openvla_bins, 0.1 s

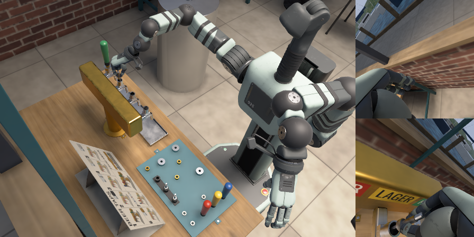R -261 -196 1297, -11 60 79, -99 -9 -8, 0, tips 13 32 104, 13 49 105, 6 38 53, -8 36 46. L 223 211 722, -7 58 81, 8 -81 59, 81, tips 13 10 103, 18 -89 104, 3 -89 105, -11 -90 102. Base. Camera 1237, 7 -58 -81

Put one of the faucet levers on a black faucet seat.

128 129 129 128 128 128 0 128 128 128 128 128 128 128 128 128 128 128 128 128 128 128 128 128 128 255 128 128 128 128 128 128 128 128 128 128 128 128 128 128 128
